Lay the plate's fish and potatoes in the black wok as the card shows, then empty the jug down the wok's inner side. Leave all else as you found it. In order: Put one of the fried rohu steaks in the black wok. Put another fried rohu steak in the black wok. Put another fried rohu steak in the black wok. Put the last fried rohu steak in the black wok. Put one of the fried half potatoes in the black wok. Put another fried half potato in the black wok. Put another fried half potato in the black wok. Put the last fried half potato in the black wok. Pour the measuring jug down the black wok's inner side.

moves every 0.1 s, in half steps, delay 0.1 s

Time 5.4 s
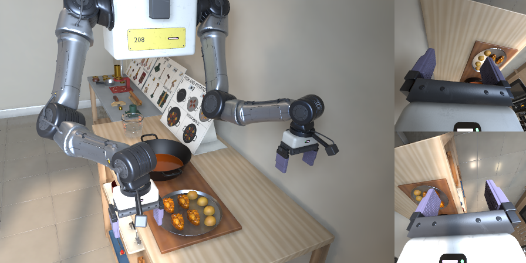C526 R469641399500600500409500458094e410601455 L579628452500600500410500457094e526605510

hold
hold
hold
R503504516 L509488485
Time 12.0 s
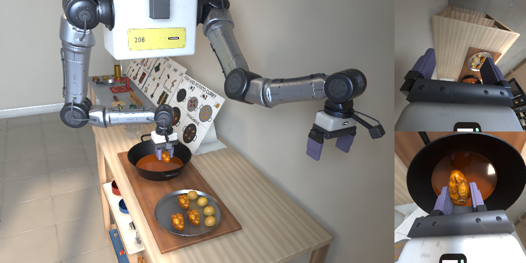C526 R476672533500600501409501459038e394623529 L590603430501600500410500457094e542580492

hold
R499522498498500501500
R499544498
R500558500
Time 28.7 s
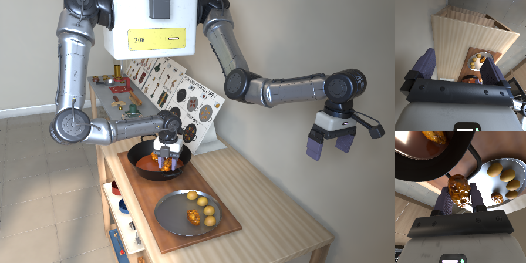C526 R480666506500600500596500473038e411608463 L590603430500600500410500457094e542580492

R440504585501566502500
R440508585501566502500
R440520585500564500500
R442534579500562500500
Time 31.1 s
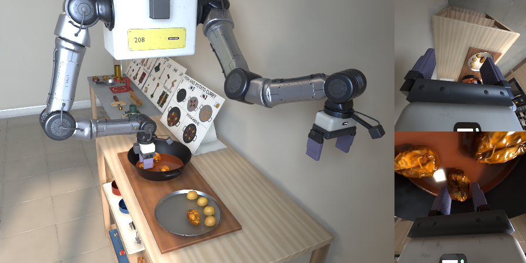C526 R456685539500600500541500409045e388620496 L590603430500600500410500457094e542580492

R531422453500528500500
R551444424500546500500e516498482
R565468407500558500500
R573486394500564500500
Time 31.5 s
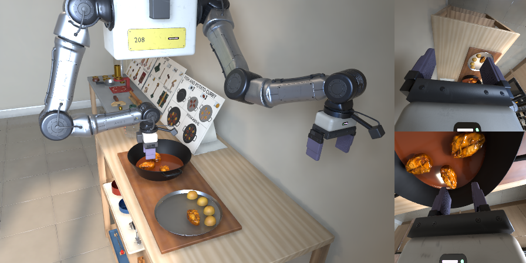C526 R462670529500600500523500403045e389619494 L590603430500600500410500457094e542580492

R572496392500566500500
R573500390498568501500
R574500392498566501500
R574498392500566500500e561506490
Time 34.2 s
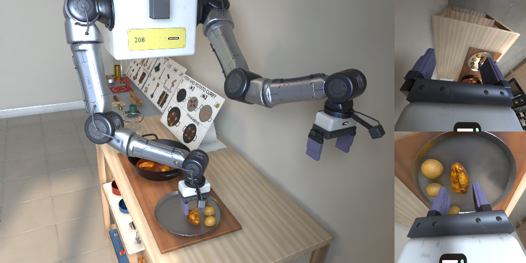C526 R505684464500600500407500463048e430620490 L590603430501600500410500457094e542580492

R500524500
R500508500
R500504500500500500496
hold
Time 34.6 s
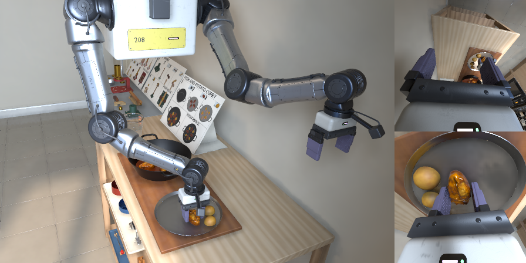C526 R505690464499600500407500463044e432619491 L590603430501600500410500457094e542580492

R500500500500500500496
hold
hold
R500500500500500500496
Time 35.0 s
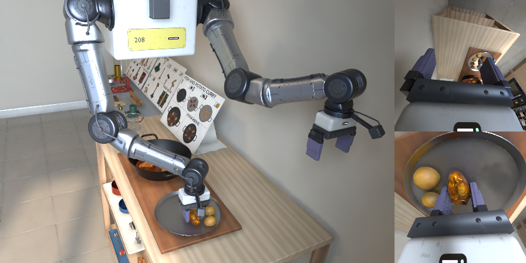C526 R505690464500600500407500463039e432619491 L590603430500600500410500457094e542580492

hold
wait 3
R500490500499500498500
R500478500
R500460500
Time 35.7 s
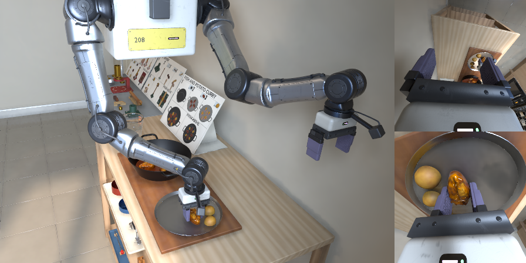C526 R505689464500600500407500463038e432619491 L590603430501600500410500457094e542580492

R501446502
R499434507500498500500e480500489
R495430513500492500500
R493438523500486500500
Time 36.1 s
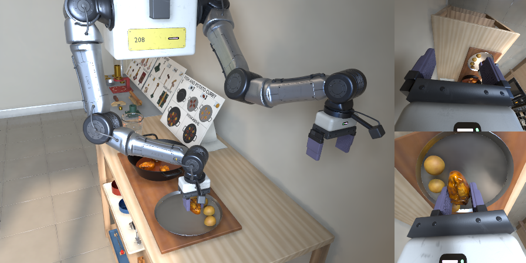C526 R505677465501600499407500462038e428620490 L590603430500600500410500457094e542580492

R491456528501484502500
R494478520
R499492507502496499500
hold
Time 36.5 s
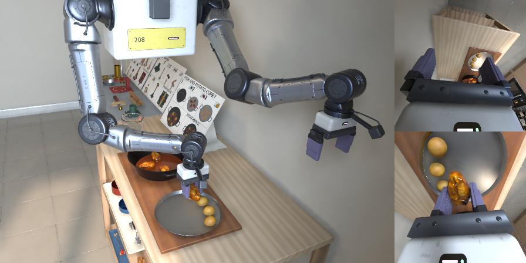C526 R504669470500600500411500455038e425620490 L590603430500600500410500457094e542580492

R500500500500500500500
R498500505500498500500
R492492526498486501500
R485484553499470503500
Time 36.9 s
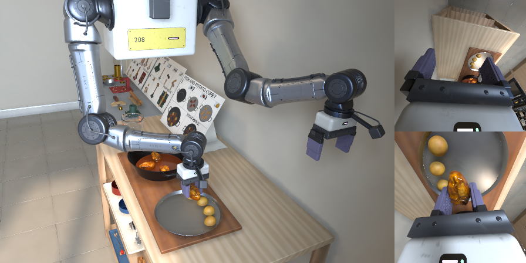C526 R504669470501600500412501453038e424620490 L590603430501600500410500457094e542580492

R476484588501452502500
R470488613501440502500
R463494627500432500500
R464498629500430500500e466506513
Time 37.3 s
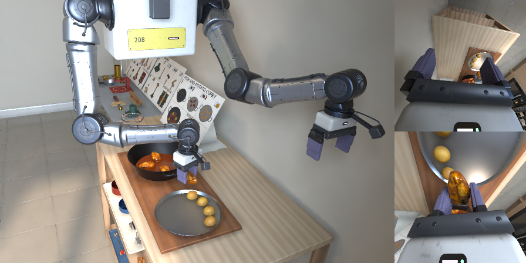C526 R498666490500600499435499424038e418622493 L590603430500600500410500457094e542580492

R465500626501430502500e476504509
R466500628503430501500e485504511
R466502628503430501500e492504517
R465504626500432500500e500504520
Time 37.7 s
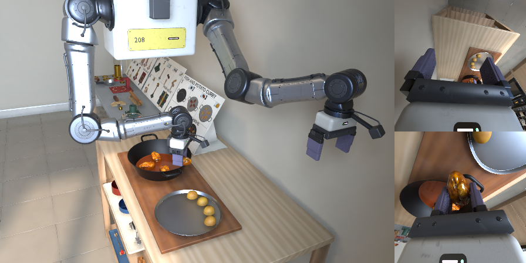C526 R491666517500600500480500402038e412623496 L590603430500600500410500457094e542580492

R467512625500434500500e507504521
R466524619501436502500
R472546598503446501500
R479564575502458499500
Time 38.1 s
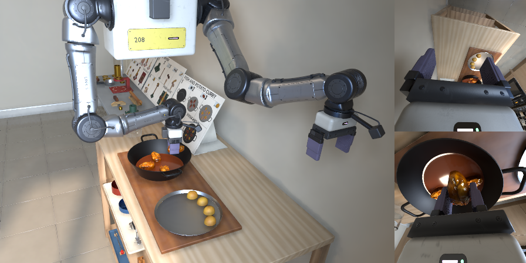C526 R484670542499600499527499404038e413624500 L590603430501600500410500457094e542580492

R489572543500476500500
R495570518500490500500
R501560502
R500548500
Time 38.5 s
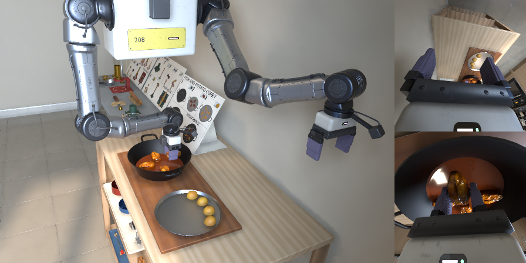C526 R482684550499600499542500409038e415625504 L590603430501600500410500457094e542580492

R500532500
R500520500500500500510
R499508498500500500507
R500502500
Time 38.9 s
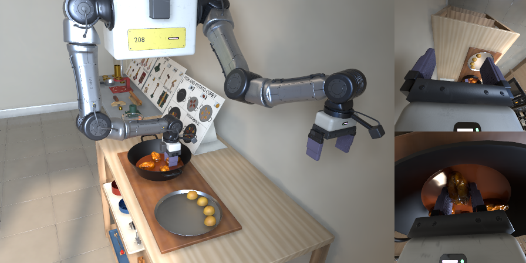C526 R482690550500600500542500409039e416625506 L590603430500600500410500457094e542580492

hold
hold
hold
hold
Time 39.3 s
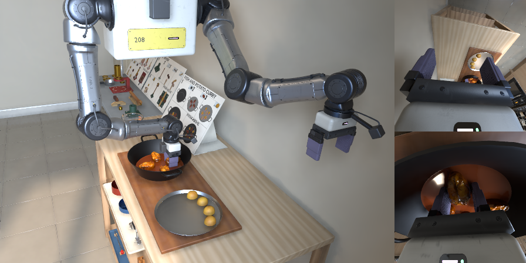C526 R481691550500600499541500409045e416625506 L590603430500600500410500457094e542580492

hold
R500488500502500499500
R500474500
R499450498e497498484
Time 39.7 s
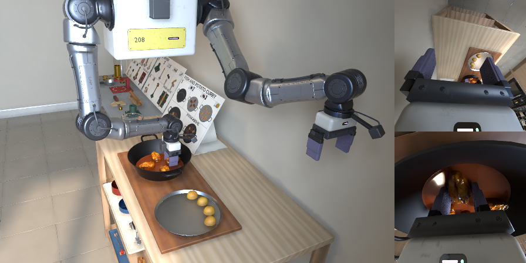C526 R482689550500600500541500409045e415625506 L590603430500600500410500457094e542580492

R502432495
R513420474
R524422452
R539440423500498500500
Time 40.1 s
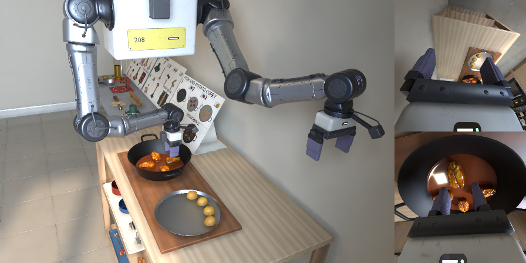C526 R483675547500600500541500409045e415624502 L590603430500600500410500457094e542580492

R549464401500496500500
R556484387
R557496384500496500500
R557500384500496500500e534472436
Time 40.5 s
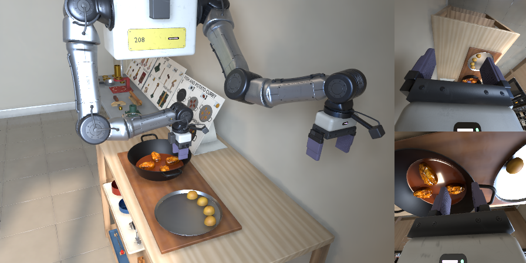C526 R493668526500600501543500410045e419621491 L590603430501600500410500457094e542580492

R559500383500496500497
R559502383500496500497
R556508387500496500497
R554518392
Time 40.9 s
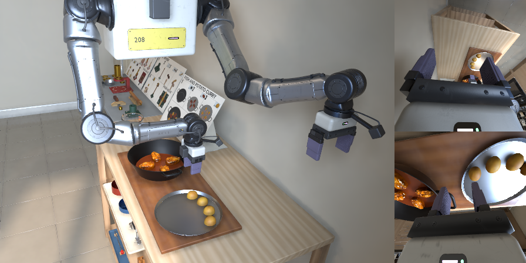C526 R505668502500600501546501411045e427615478 L590603430501600500410500457094e542580492

R547530406
R531534438499498498500
R514532472
R503522492
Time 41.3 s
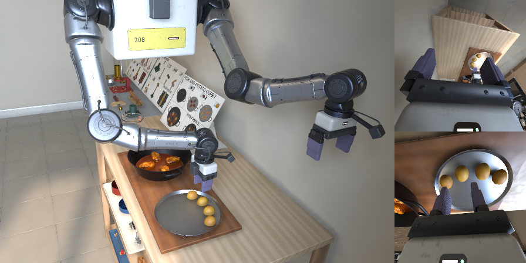C526 R514674485500600501548501412042e434611473 L590603430501600500410500457094e542580492

R501510497498500501500
hold
hold
hold
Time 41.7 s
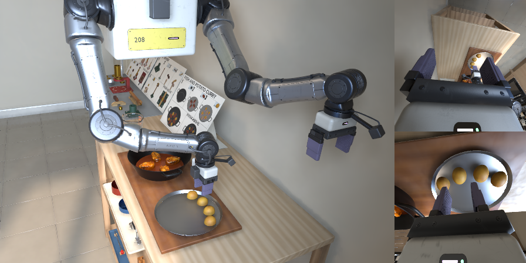C526 R514676484500600500548500412042e435611474 L590603430501600500410500457094e542580492

R509520505500504500500
R517542508500508500500
R516556510
R507556506500502500496
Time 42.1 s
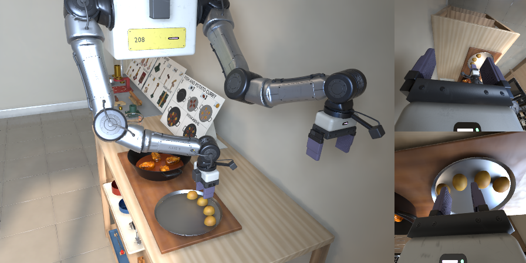C526 R516682485500600500545500410042e438611476 L590603430501600500410500457094e542580492

R500542500
R500524500
R501510497
R500504500499500498496
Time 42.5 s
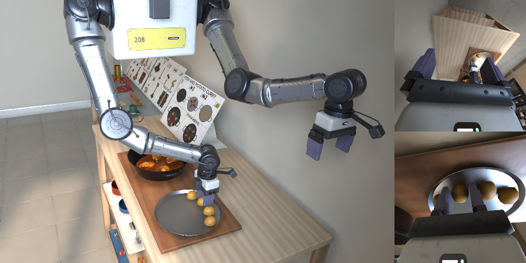C526 R517690486500600500544500410038e441612480 L590603430501600500410500457094e542580492

hold
R500500500500500500496
hold
hold
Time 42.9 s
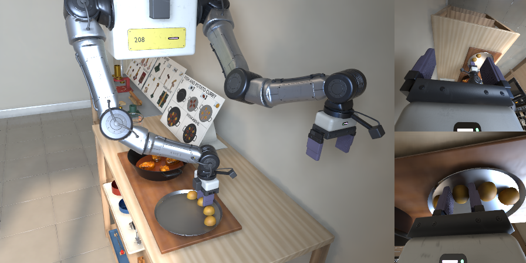C526 R517690486500600500544500410033e441612481 L590603430500600500410500457094e542580492

hold
R500490500500500500496
R500480500
R500462500
R498448501500502500500
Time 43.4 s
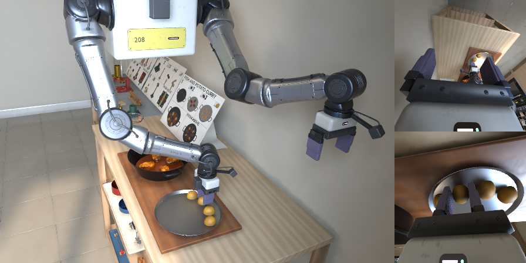C526 R517688486500600500544500410033e441612480 L590603430500600500410500457094e542580492

R495434504500504500500
R492430512501506502500e483494477
R488442523501510502500
R486458528500512500500
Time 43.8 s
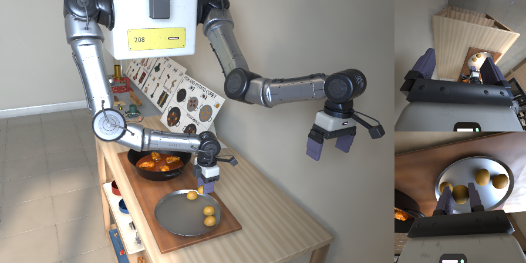C526 R516675487500600500542500409033e437612476 L590603430500600500410500457094e542580492

R489478520
hold
hold
hold
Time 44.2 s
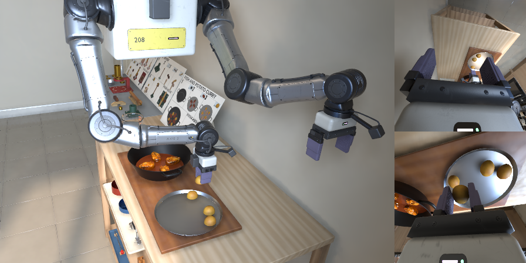C526 R514669490500600500537500407033e434612475 L590603430500600500410500457094e542580492

hold
R500500500
R494494511500506500500
R483486534501516502500
R467482563501528502500
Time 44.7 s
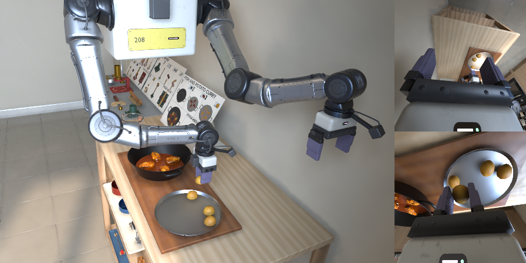C526 R514669491500600500536500407033e434612476 L590603430501600500410500457094e542580492

R453484590500540500500
R443492607500548500500
R440500615500550500500
R442508614500550500500
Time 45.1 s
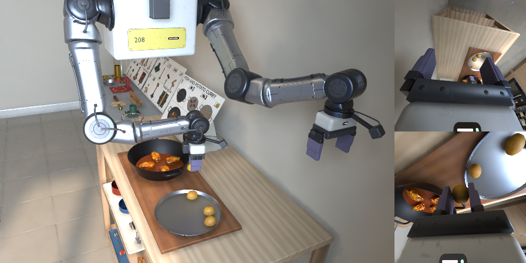C526 R505666508500600500510500400033e426619486 L590603430500600500410500457094e542580492

R442518610501550502500
R447534597501544502500e457518579
R461554577500534500500
R474568549500522500500
